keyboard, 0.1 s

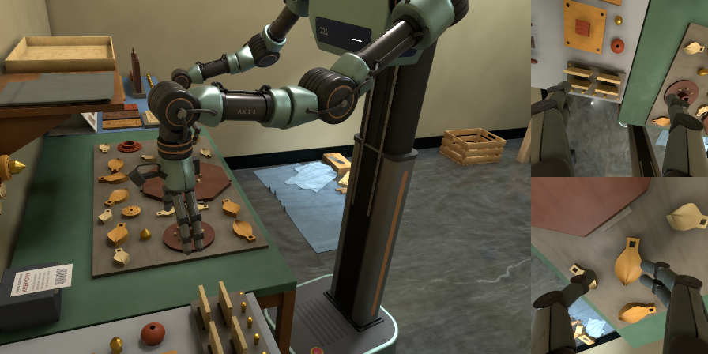R -282 638 1484, 0 100 0, -98 0 18, 63, tips 0 -43 145, 12 37 147, -12 37 147. L -140 458 661, 0 100 0, -49 0 87, 126, tips 0 75 145, 12 -74 147, -12 -74 147. Base. Camera 720, 2 47 88, 100 -5 0

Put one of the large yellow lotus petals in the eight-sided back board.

R> a4 f8 w5 e4 x13 thumb 0 10 -1 index 0 -7 -1 middle 0 -7 -1
